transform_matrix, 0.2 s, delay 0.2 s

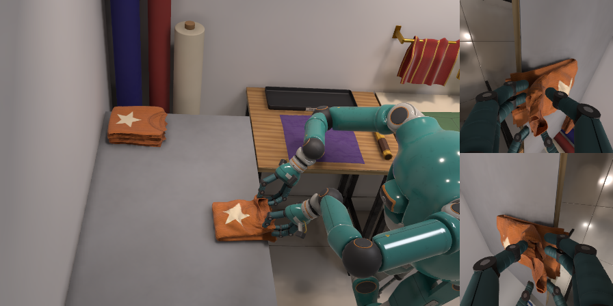R 531 -107 53, 61 23 -76, -78 -3 -63, 26, tips 0 -22 145, 12 20 147, -12 21 146. L 525 25 52, 62 -19 -76, 78 2 63, 26, tips 0 23 145, 12 -20 146, -12 -21 146. Base. Camera 820 1110 1290, -9 -76 -65, -100 5 9
right matrix: 0.168 -0.778 0.605 0.531 -0.972 -0.029 0.232 -0.107 -0.164 -0.627 -0.761 0.053; gripper: 0.026; thumb: 0.000 -0.022 0.145; index: 0.012 0.020 0.147; middle: -0.012 0.021 0.146
left matrix: 0.102 0.775 0.623 0.525 0.981 0.024 -0.190 0.025 -0.162 0.631 -0.759 0.052; gripper: 0.026; thumb: 0.000 0.023 0.145; index: 0.012 -0.020 0.146; middle: -0.012 -0.021 0.146
base: 0.000 0.000 0.000

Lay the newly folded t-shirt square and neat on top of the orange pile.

right matrix: 0.145 -0.852 0.504 0.524 -0.972 -0.027 0.234 -0.107 -0.185 -0.523 -0.832 0.053; gripper: 0.038; thumb: 0.000 -0.029 0.145; index: 0.012 0.027 0.146; middle: -0.012 0.027 0.147
left matrix: 0.080 0.849 0.522 0.519 0.981 0.026 -0.192 0.025 -0.177 0.528 -0.831 0.053; gripper: 0.037; thumb: 0.000 0.028 0.145; index: 0.012 -0.027 0.146; middle: -0.012 -0.027 0.146
